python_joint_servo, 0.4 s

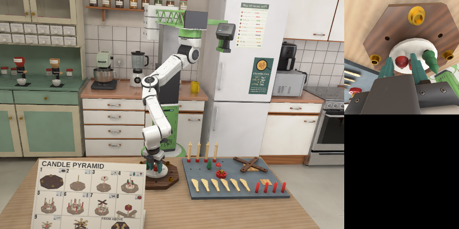R joints 63 67 -104 63 87 -77 50, 780 -305 79, -18 19 -96, -74 -68 0, 39. Torso joints 597. Base. Camera 1909 -623 834, -88 30 -36, 30 95 6
arm.servo_j([1.099, 1.163, -1.820, 1.108, 1.511, -1.348, 0.879])
arm.gripper.move(0.039)
torso.move(0.597)
base.move(0.000, 0.000, 0.000)

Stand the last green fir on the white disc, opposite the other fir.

arm.servo_j([1.168, 1.240, -1.814, 1.316, 1.520, -1.381, 1.034])
